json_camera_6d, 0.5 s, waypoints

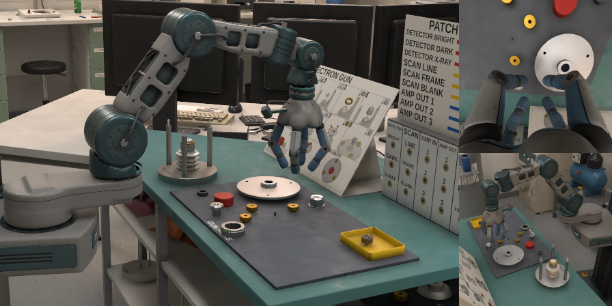R 164 23 1730, -2 96 29, 26 -28 92, 46, tips 0 -33 158, 33 0 158, 0 33 158, -33 0 157. Base. Camera 625, 2 -96 -29
{"arm": {"position": [0.164, 0.023, 1.730], "rotation": [-0.964, -0.100, 0.246, 0.264, -0.276, 0.924], "gripper": 0.046, "thumb": [0.000, -0.033, 0.158], "index": [0.033, 0.000, 0.158], "middle": [0.000, 0.033, 0.158], "ring": [-0.033, 0.000, 0.157]}, "base": [0.000, 0.000, 0.000]}

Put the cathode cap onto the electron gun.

{"arm": {"position": [0.208, 0.060, 1.708], "rotation": [-0.963, -0.092, 0.251, 0.267, -0.275, 0.923], "gripper": 0.047, "thumb": [0.000, -0.033, 0.158], "index": [0.032, 0.000, 0.157], "middle": [0.000, 0.033, 0.158], "ring": [-0.033, 0.000, 0.158]}, "base": [0.000, 0.000, 0.000]}
